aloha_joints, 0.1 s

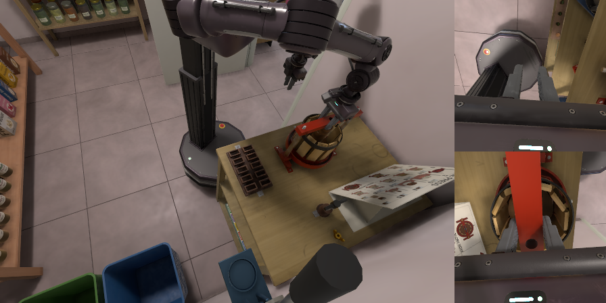R joints 105 -3 -122 73 -67 25 -75, 514 16 1002, -3 -6 -100, -86 50 0, 34. L joints 89 58 -126 131 -61 -24 -143, 279 214 895, 0 0 -100, 86 -50 0, 22. Torso joints 823. Base. Camera 481 -614 1618, -25 42 -87, 79 61 6
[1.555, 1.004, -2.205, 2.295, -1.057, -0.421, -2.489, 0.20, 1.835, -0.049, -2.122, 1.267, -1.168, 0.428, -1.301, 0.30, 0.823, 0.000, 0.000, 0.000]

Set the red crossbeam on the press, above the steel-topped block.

[1.555, 1.004, -2.205, 2.294, -1.057, -0.420, -2.489, 0.20, 1.836, -0.050, -2.122, 1.267, -1.170, 0.429, -1.301, 0.45, 0.823, 0.000, 0.000, 0.000]
